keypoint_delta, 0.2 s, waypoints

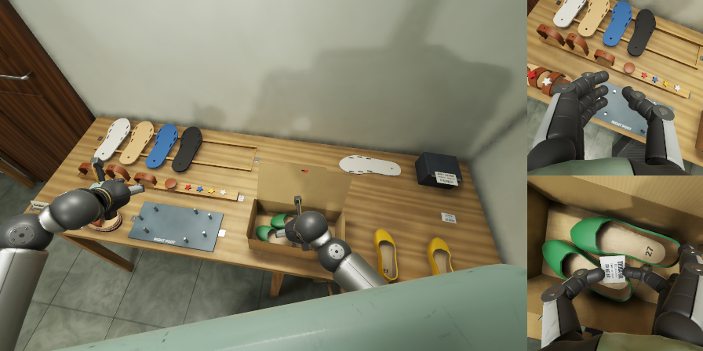R 102 778 305, -5 94 32, 98 -1 18, 23, tips 0 -23 130, 23 90 138, 0 18 131, -23 91 138. L -384 612 369, -10 75 66, 99 -1 15, 20, tips 0 20 145, 23 -18 147, 0 -18 147, -23 -18 147. Base. Head -10 56. Camera 1630, 0 83 56, 100 0 0

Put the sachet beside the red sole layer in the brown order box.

R500476499476499496523498505t500490500i500512491m500514499r500508493 L500500500504500500495500498t500500500i500500500m500500500r500500500 B500500500 E504498
